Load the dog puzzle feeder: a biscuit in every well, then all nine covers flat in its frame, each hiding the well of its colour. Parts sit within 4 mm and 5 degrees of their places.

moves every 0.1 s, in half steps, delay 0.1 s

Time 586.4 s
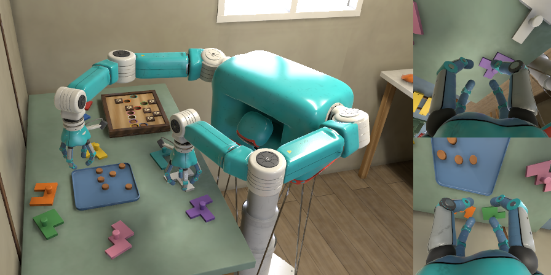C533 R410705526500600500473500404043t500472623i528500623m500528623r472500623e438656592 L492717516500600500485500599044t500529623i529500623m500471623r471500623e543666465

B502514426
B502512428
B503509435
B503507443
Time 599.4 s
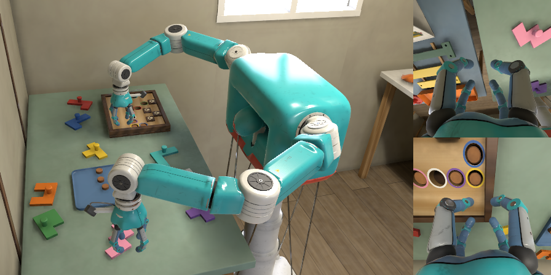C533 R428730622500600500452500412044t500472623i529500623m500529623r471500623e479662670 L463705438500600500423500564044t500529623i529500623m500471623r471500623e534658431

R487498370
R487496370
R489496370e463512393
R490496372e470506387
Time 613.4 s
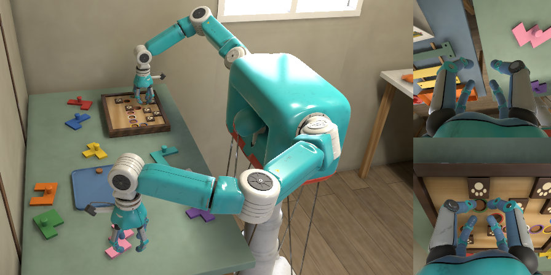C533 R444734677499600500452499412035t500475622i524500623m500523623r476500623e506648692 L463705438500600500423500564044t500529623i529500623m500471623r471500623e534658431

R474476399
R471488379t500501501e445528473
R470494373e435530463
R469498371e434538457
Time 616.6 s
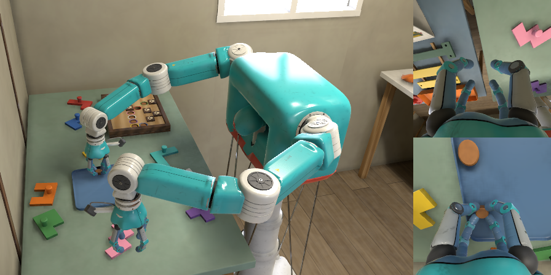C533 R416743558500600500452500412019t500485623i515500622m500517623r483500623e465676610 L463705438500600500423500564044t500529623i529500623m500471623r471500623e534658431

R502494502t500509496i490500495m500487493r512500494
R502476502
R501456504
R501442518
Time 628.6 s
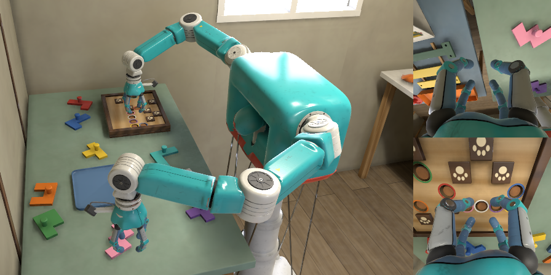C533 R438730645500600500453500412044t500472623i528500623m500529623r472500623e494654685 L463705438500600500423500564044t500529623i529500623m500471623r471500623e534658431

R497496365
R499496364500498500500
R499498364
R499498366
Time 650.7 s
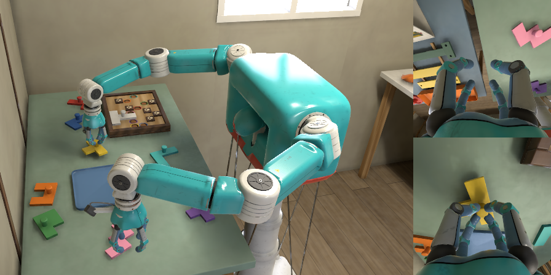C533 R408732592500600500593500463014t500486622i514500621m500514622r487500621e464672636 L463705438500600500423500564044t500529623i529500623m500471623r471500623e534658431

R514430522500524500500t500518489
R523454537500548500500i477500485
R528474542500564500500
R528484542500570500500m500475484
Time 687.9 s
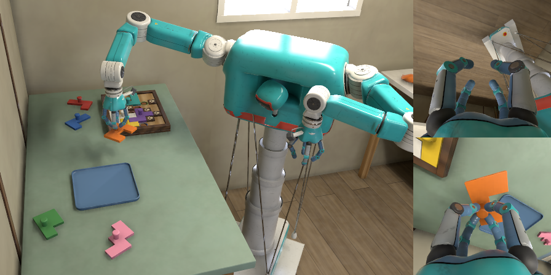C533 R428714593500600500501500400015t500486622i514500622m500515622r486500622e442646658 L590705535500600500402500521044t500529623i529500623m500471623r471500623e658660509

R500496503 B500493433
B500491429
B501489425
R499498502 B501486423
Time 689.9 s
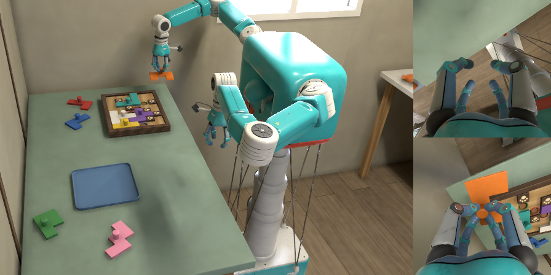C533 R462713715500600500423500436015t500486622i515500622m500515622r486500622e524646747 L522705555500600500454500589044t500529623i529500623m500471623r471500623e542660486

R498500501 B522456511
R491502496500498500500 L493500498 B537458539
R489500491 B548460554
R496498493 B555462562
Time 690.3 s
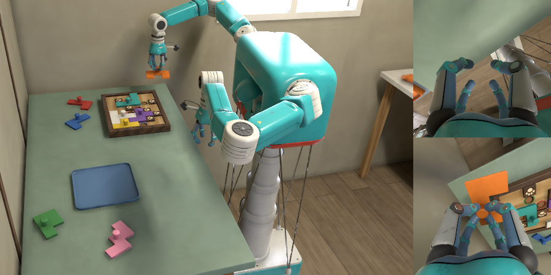C533 R453714715500600500422500437015t500486622i515500622m500515622r486500622e520646747 L509705554500600500456500590044t500529623i529500623m500471623r471500623e529660486

R500498500 L502496501 B557464564
B554466561
B547468557
B536469549
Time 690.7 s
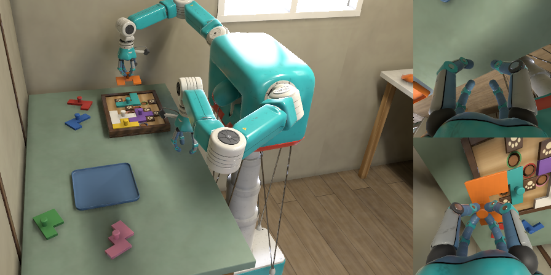C533 R421714697500600500429500430015t500486622i515500622m500515622r486500622e485646736 L493705542500600500447500585044t500529623i529500623m500471623r471500623e520660476

Rt500516490i478501486r522501486 B520470539
Ri478501486r522501486
R510494501i478501486r522501486
R504496502i478501486r522501486
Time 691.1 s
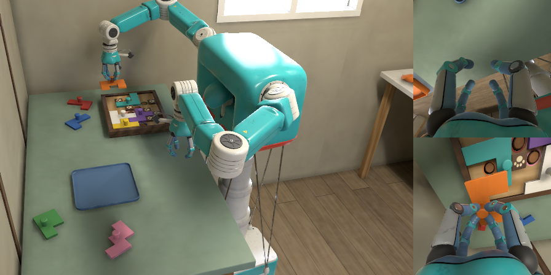C533 R409714686500600500434500425015t500486622i515500622m500515622r486500622e467646728 L492705537500600500441500581044t500529623i529500623m500471623r471500623e521660472

Ri477501486m500479488r523501486
R500498502i477501485r523501485
Ri477501485r523501485
Ri477501485r523501485
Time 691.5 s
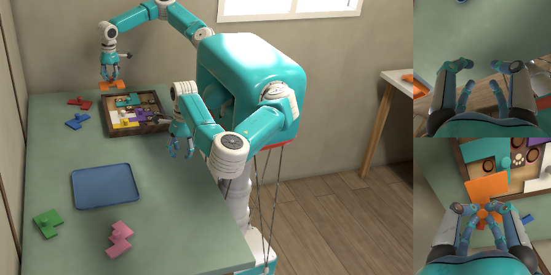C533 R408714686500600500435500424015t500486622i514500622m500515622r486500622e465646727 L491705536500600500441500581044t500529623i529500623m500471623r471500623e522660472

Rt500517490i477501486r523501486
Ri477501486r523501486
Ri477501486r523501486 B500500500
R508504505i477501486r523501486
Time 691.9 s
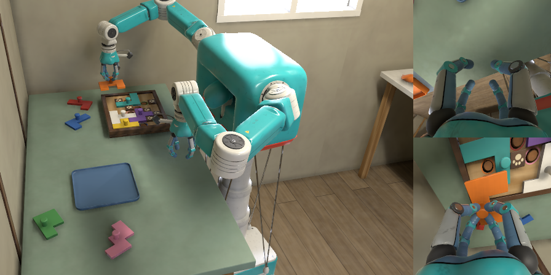C533 R408714685500600500435500424015t500486622i514500622m500515622r486500622e465646727 L492705536500600500441500580044t500529623i529500623m500471623r471500623e522660472

R515516509500502500500i477501486r523501486
R528534520500504500500t500516490i477502486r523502486 L502496504
R534552525500504500500i477502486r522502486
R521556516i477502486r522502486 L500498502
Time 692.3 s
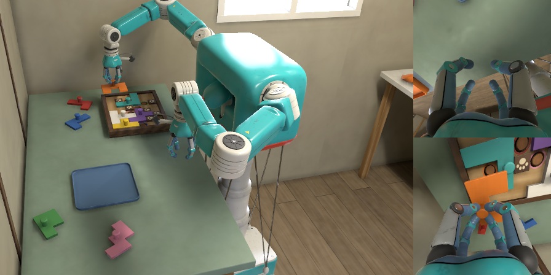C533 R411719688500600500434500425015t500486622i514500622m500515622r486500622e466645728 L492704536500600500440500580044t500529623i529500623m500471623r471500623e523660471

R508548505i477502486r523502486
R502528500i477502486r523502486
R502508498i477502486r523502486
R500498498i477502486r523502486 L506496499
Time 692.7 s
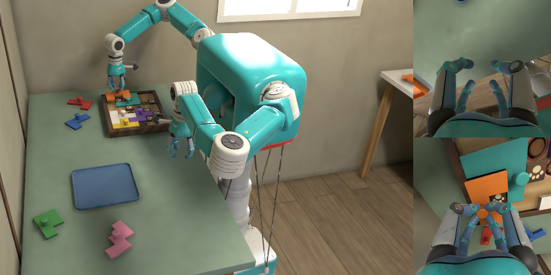C533 R413729689500600500433500426015t500486622i514500622m500515622r486500622e467647729 L491705536500600500441500580044t500529623i529500623m500471623r471500623e522660472

R498496496i477502486r523502486
Ri477502486r523502486
R500500500i477502486r523502486
R502504500500504500500i477502486r523502486
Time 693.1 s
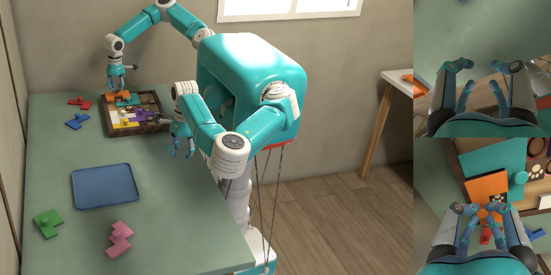C533 R413728689500600500433500426015t500486622i514500622m500515622r486500622e466648728 L492705536500600500441500581044t500529623i529500623m500471623r471500623e522660472

R502506500i477502486r523502486
R502506500i477502486r523502486
R502508500i477502486r523502486
R502510500i477502486r523502486
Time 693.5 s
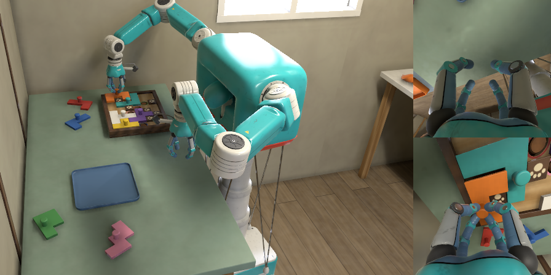C533 R413730689500600500432500427015t500486622i514500622m500515622r486500622e466649728 L492705536500600500441500580044t500529623i529500623m500471623r471500623e522660472

R502510502i477502486r523502486
R502512502i477502486r523502486
R502512502t500517490i477502486r523502486
R502512502i476502485r523502485
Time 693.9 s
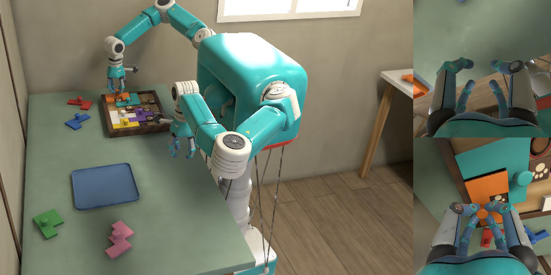C533 R413731689499600500432500427015t500486622i514500622m500515622r486500622e466649728 L492705536500600500441500580044t500529623i529500623m500471623r471500623e522660472

Rt500518489i476502485m501478487r524502485
R502512500500502498500i476502485r524502485
Ri476502485r524502485
Ri476502484r524502484
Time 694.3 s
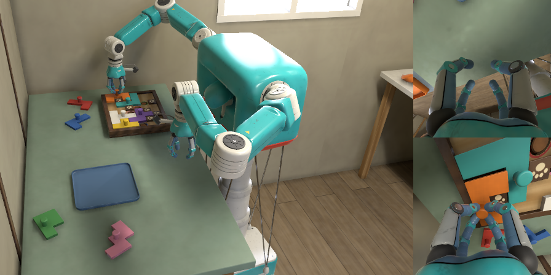C533 R413731689500600500431500428015t500486622i514500622m500515621r486500622e466649728 L492705536500600500441500580044t500529623i529500623m500471623r471500623e522660472

R502506500i476502484r524502484
R502496502i476502484r524502484
R502488502i476502484r525502484
R502484500i476502484r525502484
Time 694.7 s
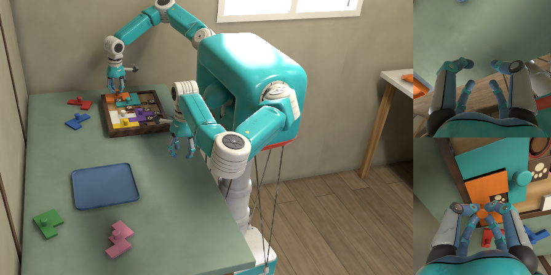C533 R413731689500600500431500428015t500486622i514500622m500515622r486500622e466649728 L492705536500600500441500580044t500529623i529500623m500471623r471500623e522660472

R502484500i476502484r524502484
Ri476502485r524502485
Ri476502485r524502485
Ri476502485r524502485
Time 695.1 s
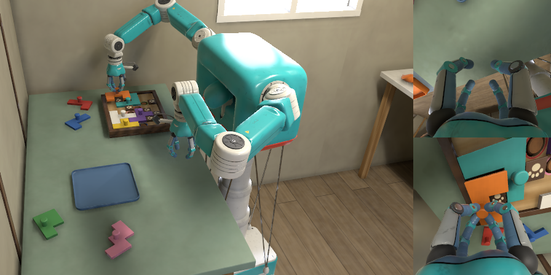C533 R413729689500600500431500428015t500486622i514500622m500515622r486500622e466648729 L492705536500600500441500580044t500529623i529500623m500471623r471500623e522660472

Ri476502485r524502485
R500498502i476502485r524502485
R500500504i476502485r524502485
R502504504i476502485r524502485
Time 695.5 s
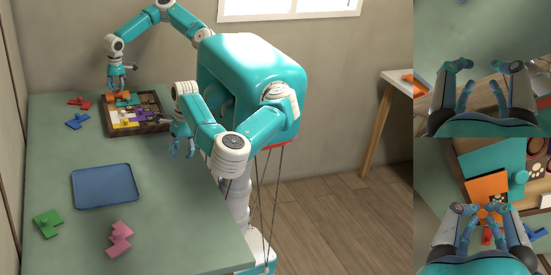C533 R413729689500600500431500428015t500486622i514500622m500515622r486500622e466648729 L492705536500600500441500580044t500529623i529500623m500471623r471500623e522660472

R502506502i476502485r524502485
R502510500i476502485r524502485
R502512500i476502485r524502485
R502512502i476502485r524502485
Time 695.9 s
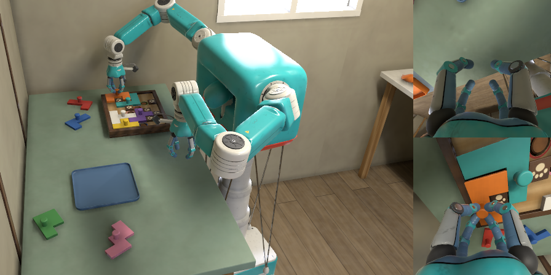C533 R413731689500600500431500428015t500486622i514500622m500515622r486500622e466649728 L492705536500600500441500580044t500529623i529500623m500471623r471500623e522660472

R500508502i476502485r524502485
R500504502i476502485r524502485
Ri476502485r524502485
Ri476502485m501479487r524502485
Ri476502485r524502485
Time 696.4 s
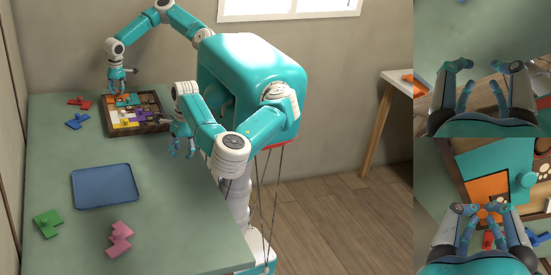C533 R413733689500600500431500428017t500485622i515500623m500516622r485500623e466650728 L492705536500600500441500580044t500529623i529500623m500471623r471500623e522660472

Rt500517490i477502486m501480488r523502486
Rt500508496i488501494m500490495r512501494
R500498502t500499500i500500501m500500501r500500501
Rt500498500i501500500m500501500r499500500
R500498502t500498500i502500500m500502500r497500500
R500494502t500497499i503500499m500503499r497500499
R500490502t500491500i509500500m500510500r490500500
R497478494500502500500t500489501i512500500m500512501r489500501
R491466485500504500500i509500500m500509501
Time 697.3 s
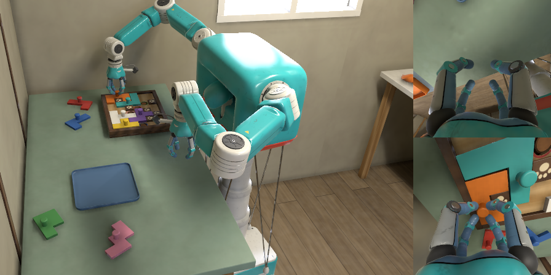C533 R413732690500600500431500428026t500480622i520500623m500520622r481500622e466650728 L492705536500600500441500580044t500529623i529500623m500471623r471500623e522660472

R473462466500520500500 L502498500
R453470440500540500500i502500500
R439484421500554500500t500499500
R434492411500560500500r499500500e428542436
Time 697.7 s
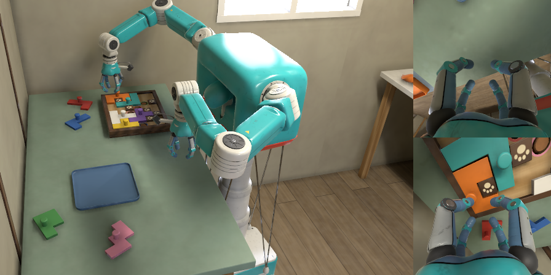C533 R407725682500600500421500439043t500472623i528500623m500528623r472500623e461652725 L492705536500600500441500581044t500529623i529500623m500471623r471500623e522660471

R432496409502562500500e429538426
R432498409502564502500e433536417
R432500411500564502500e440534413
R432502411500562500500e445528402
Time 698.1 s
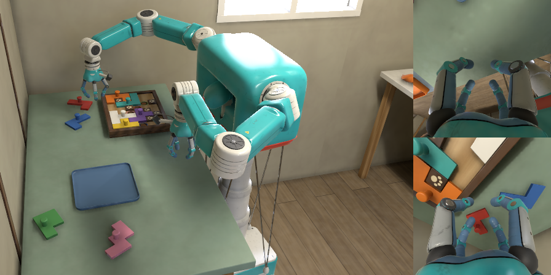C533 R392725663500600500402501481044t500471623i529500623m500528623r472500623e446661709 L492705536500600500441500581044t500529623i529500623m500471623r471500623e522660471

R443514425500546500500
R461534445500524502500
R480542472500510502500
R493540491
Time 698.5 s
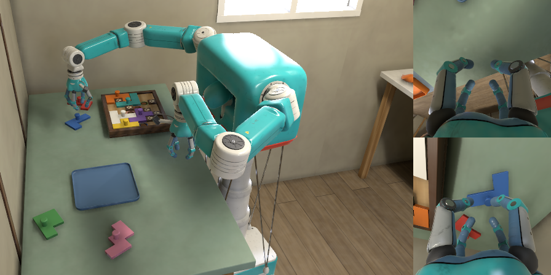C533 R380729647501600500401501514044t500471623i529500623m500528623r472500623e436667690 L492705536500600500441500580044t500529623i529500623m500471623r471500623e522660471

R500528500
R502512502
hold
hold
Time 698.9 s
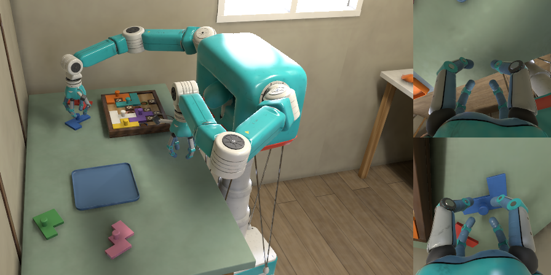C533 R378735646500600500401500516044t500471623i529500623m500528623r472500623e436671688 L492705536500600500441500580044t500529623i529500623m500471623r471500623e522660471

hold
hold
R496508502t500505500i496500500m500496500r505500500
R492516505t500512500i489500500m500489500r512500500
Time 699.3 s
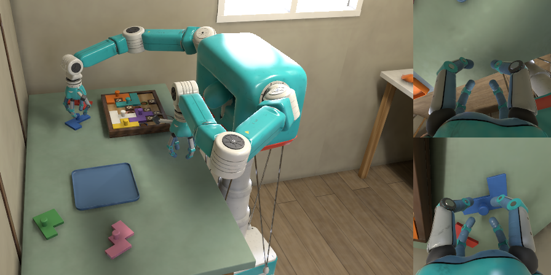C533 R378735646500600500401500516044t500471623i529500623m500528623r472500623e436671688 L492705536500600500441500580044t500529623i529500623m500471623r471500623e522660471

R494516504t500512500m500489500r512500500
R498508502t500506500i489500500m500489500r506500499
Rt500505500i495500500m500495500r506500499
Rt500503500i496500500m500496500r504500500
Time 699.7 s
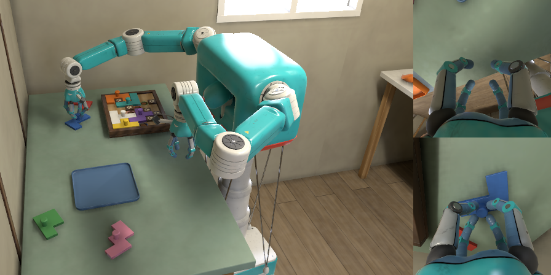C533 R377739646500600500401500516022t500483623i519500623m500518623r482500623e436672686 L492705536500600500441500580044t500529623i529500623m500471623r471500623e522660471

Rt500506497i493500496m500492496r509500496
Rt500511493i485500491m500483490r516500491
Rt500511494
R502494500t500509495i487500493m500486492r513500493
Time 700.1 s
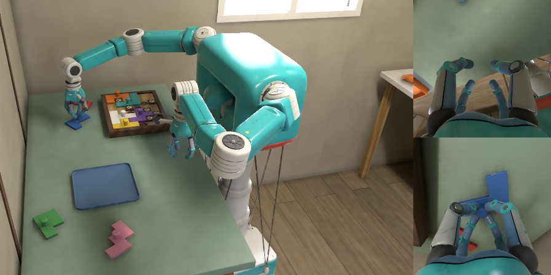C533 R377739646500600500401500516017t500485623i515500622m500515623r485500622e436672686 L492705536500600500441500580044t500529623i529500623m500471623r471500623e522660471

R502476500t500511494i485500492m500484491r516500491
R502456500i484500491m500483490r517500490
R502432502t500512494
R508420501500496500500
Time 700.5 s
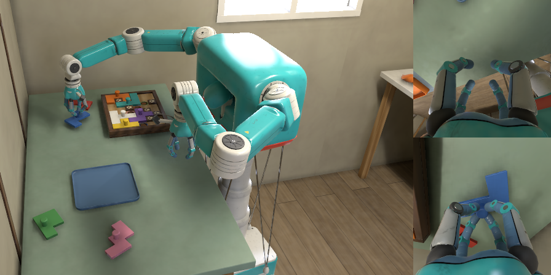C533 R377734646500600500401500516016t500485622i515500622m500515622r486500622e436670687 L492705536500600500441500580044t500529623i529500623m500471623r471500623e522660471

R526428498500482500500m500482490r518500490
R548448494500464500500e513468539
R562468493500446500500m500483490r517500490e516476541
R568482492500436500500t500513493i483500490m500482489r518500489e518484541
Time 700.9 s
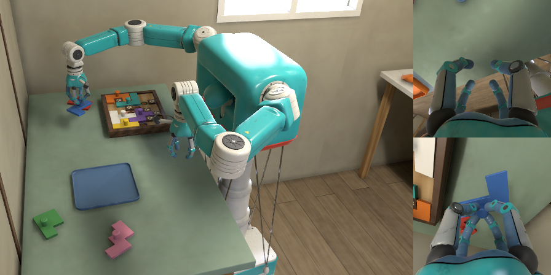C533 R382721646500600500400500502016t500485622i515500622m500515622r486500622e437663693 L492705536500600500441500580044t500529623i529500623m500471623r471500623e522660471

R570492492500432500500t500514492i481500489m500480488r520500488e517492537
R572496494500432498500i480500489m500479488r521500488e517492535
R570496492498432498500t500515492
R572496492498432498500
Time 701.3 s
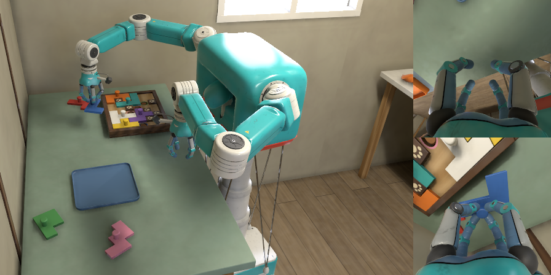C533 R397719644500600500411500454016t500485622i515500622m500515622r486500622e441660701 L492705536500600500441500581044t500529623i529500623m500471623r471500623e522660471

R570496492500432500500
R570496492500432500500
R570496492500434500500t500514492i482500489m501480488r520500488
R570496492498434500500
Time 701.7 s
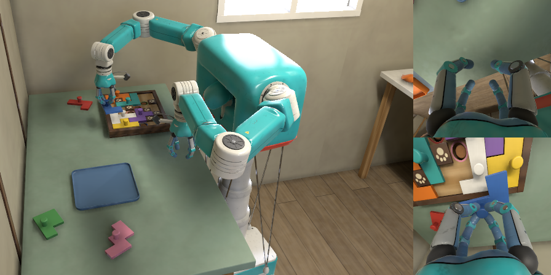C533 R412719642500600500445500416016t500486622i515500622m500515622r486500622e444659706 L492705536500600500441500580044t500529623i529500623m500471623r471500623e522660471

R570496492498432498500t500513493i482500490m501481489r519500489
R570496492500432498500
R572498492500432500500
R570498492500432500500e502492504
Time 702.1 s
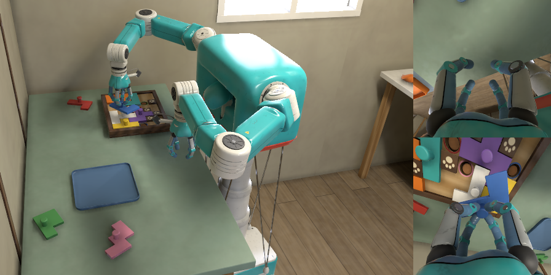C533 R427719640500600500493500400016t500486622i515500622m500515622r486500622e446658709 L492705536500600500441500580044t500529623i529500623m500471623r471500623e522660471

R570496492500432500500
R570496492500432500500i483500491m501482490
R572500492500434500500
R568500492500436500500
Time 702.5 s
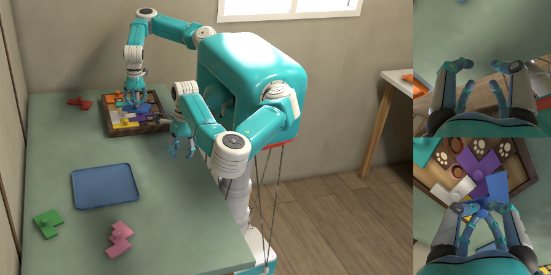C533 R442719638500600500543500410016t500486622i515500622m500515622r486500622e446657710 L492705536500600500441500580044t500529623i529500623m500471623r471500623e522660471

R562512493500452498500
R554524493500472498500e493546493
R538532497498486498500e502566496
R518538498e506558499
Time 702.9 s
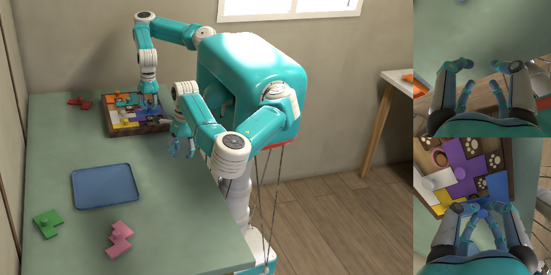C533 R455722637500600500572500431016t500486622i515500622m500515622r486500622e444662707 L492705536500600500441500580044t500529623i529500623m500471623r471500623e522660471

R504530500500500500500m501482490
Rm501482490
R502500500i483501490m501482490r518501489
Rm501482490r518501489
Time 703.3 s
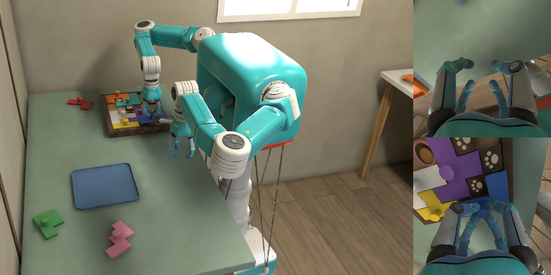C533 R457728636501600500574500432016t500486622i515500622m500515622r486500622e445670707 L492705536500600500441500580044t500529623i529500623m500471623r471500623e522660471

R502498502i483501491m502482490r519501489
R500502502i483501491m502482490r519501489
R498506502500504502500m502482490r519501489
R498508502i483501490m502482490r519501489
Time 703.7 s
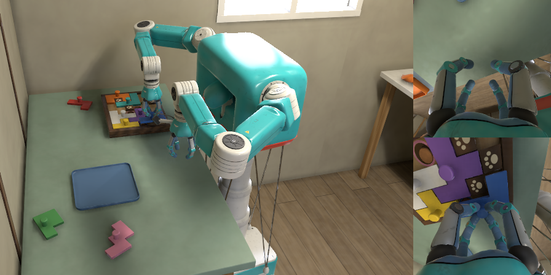C533 R457729637501600500573500432016t500486622i515500622m500515622r486500622e445671707 L492705536500600500441500580044t500529623i529500623m500471623r471500623e522660471

R500510502500502500500i483501490m502482490r519501489
R500510502i483501491m502482490r519501489
R500510500i483501491m502482490r519501489
R502510500i483501491m502482490r519501489
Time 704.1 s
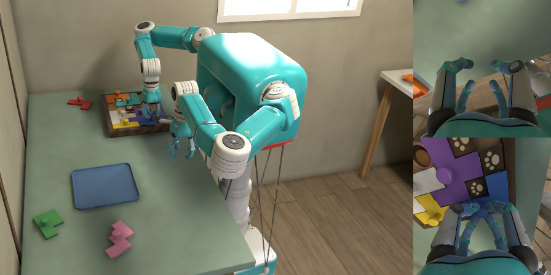C533 R457731637500600500572500431016t500486622i515500622m500515622r486500622e446672708 L492705536500600500441500580044t500529623i529500623m500471623r471500623e522660471

R502508500i483501491m502482490r519501489
R500504502i483501490m502482490r519501489
Ri483501490m502482490r519501489
Ri483501491m502482490r519501489
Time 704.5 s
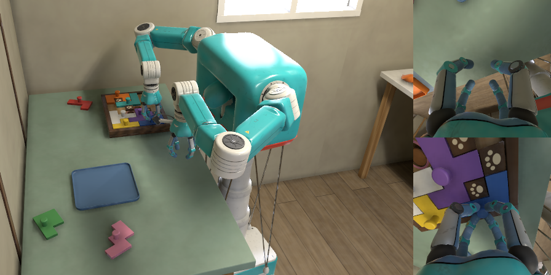C533 R457733637500600500572500431016t500486622i515500622m500515622r486500622e446673708 L492705536500600500441500580044t500529623i529500623m500471623r471500623e522660471

Ri483501491m502482490r519501489
Rt500512493i484501491m502483490r518501489
Rt500506497i492501496m501491496r509501496
R502498500500498500500t500499500i500500501m500500501r500500501
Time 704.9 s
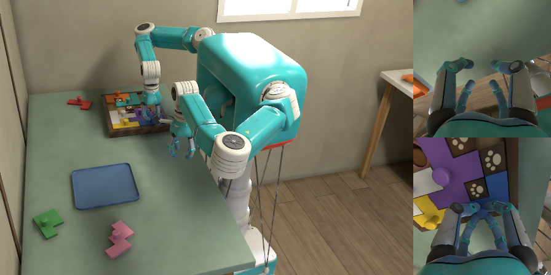C533 R457733637500600500572500431016t500486622i515500622m500515622r486500622e446673708 L492705536500600500441500580044t500529623i529500623m500471623r471500623e522660471

Rt500498500i501500500m500501500r499500500
R502498500500500500500t500497500i503500500m500502500r498500500
R500496500500502500500t500497500i503500499m500504499r497500499
R500490502t500492500i509500500m500509500r490500500
